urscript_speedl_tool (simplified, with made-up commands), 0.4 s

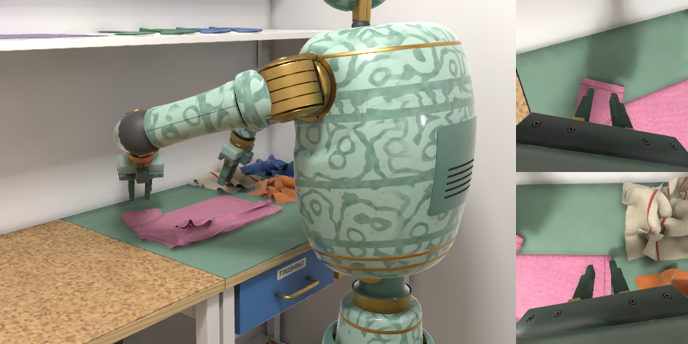R -94 451 1724, -37 90 23, 45 -5 89, 27. L -310 453 1567, -14 90 42, 95 0 32, 29. Base. Camera 1312, 0 24 97, 100 0 0

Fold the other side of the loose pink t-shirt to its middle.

right: speedl(in_tool([0.012, -0.002, 0.016, -0.15, 0.14, 0.46]), a=5)
right: rq_move(192)
left: speedl(in_tool([0.024, -0.016, 0.024, 0.00, 0.12, 0.00]), a=5)
left: rq_move(188)
set_base([0.000, 0.000, 0.000])
